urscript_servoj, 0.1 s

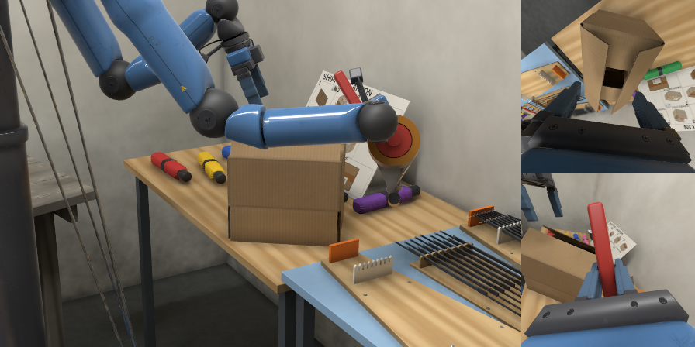R joints 45 30 68 81 -108 65, 560 -395 353, 46 87 -19, 81 -32 49, 26. L joints -43 22 110 -1 -110 5, 461 -130 338, 29 -24 -93, 61 79 -1, 94. Torso joints 781. Base. Camera -448 -1757 821, 46 82 -34, 87 -49 0
servoj([0.7781, 0.5181, 1.1911, 1.4167, -1.8844, 1.1397]) # right
rq_move(184) # right
servoj([-0.7452, 0.3770, 1.9209, -0.0247, -1.9111, 0.0826]) # left
rq_move(0) # left
set_torso([0.781])
set_base([0.000, 0.000, 0.0000])

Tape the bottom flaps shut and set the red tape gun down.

servoj([0.7251, 0.5171, 1.1937, 1.5785, -1.7832, 1.3310]) # right
rq_move(254) # right
servoj([-0.7424, 0.3786, 1.9190, -0.0230, -1.9103, 0.0808]) # left
